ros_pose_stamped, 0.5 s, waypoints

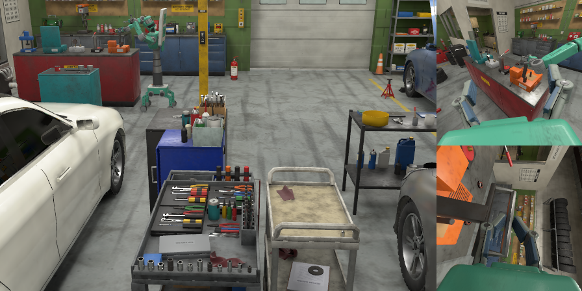R 628 -216 781, 74 -65 -15, 0 -22 98, 15. L 387 262 968, 69 -72 -7, -70 -69 16, 116. Base. Camera -1388 7851 1643, 5 -94 -33, -100 -5 0
right_pose: {position: {x: 0.6283, y: -0.2161, z: 0.7806}, orientation: {x: 0.714, y: 0.254, z: 0.316, w: 0.571}}
right_gripper: {position: 0.0147}
left_pose: {position: {x: 0.3874, y: 0.2617, z: 0.9684}, orientation: {x: 0.694, y: -0.233, z: 0.604, w: 0.315}}
left_gripper: {position: 0.1160}
base: {forward: 0.0000, left: 0.0000, turn_left: 0.000}

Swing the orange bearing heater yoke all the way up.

right_pose: {position: {x: 0.6259, y: -0.1550, z: 0.7815}, orientation: {x: 0.627, y: 0.295, z: 0.282, w: 0.663}}
right_gripper: {position: 0.0000}
left_pose: {position: {x: 0.3865, y: 0.2625, z: 0.9684}, orientation: {x: 0.693, y: -0.234, z: 0.605, w: 0.315}}
